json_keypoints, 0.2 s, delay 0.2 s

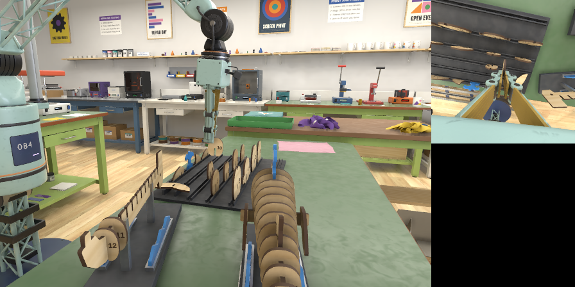R 903 28 180, -8 1 -100, 4 -100 -1, 4. Camera 1202 -857 363, -29 93 -22, 95 30 0
{"arm": {"points": [913.2, 27.7, 299.6, 902.9, 40.5, 180.1, 903.8, 16.1, 179.9]}}

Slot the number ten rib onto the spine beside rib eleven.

{"arm": {"points": [920.0, -73.5, 308.7, 914.3, -64.9, 188.7, 902.1, -80.7, 189.9]}}
